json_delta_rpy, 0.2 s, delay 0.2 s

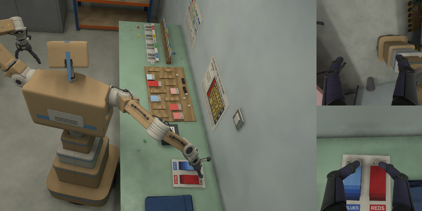R -140 -811 78, 8 -49 -87, -98 -18 1, 45, tips 0 -31 146, 0 31 147. L 288 413 235, 0 0 -100, 0 -100 0, 126, tips 0 75 146, 0 -74 147. Base. Camera -859 -441 1528, 62 -2 -79, 16 -98 15

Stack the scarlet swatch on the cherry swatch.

{"right": {"position": {"x": 46.1, "y": 4.9, "z": -0.2}, "rotation": {"roll": 0.1, "pitch": -0.4, "yaw": 0.3}}, "left": {"position": {"x": 0.4, "y": -0.3, "z": 0.0}}}
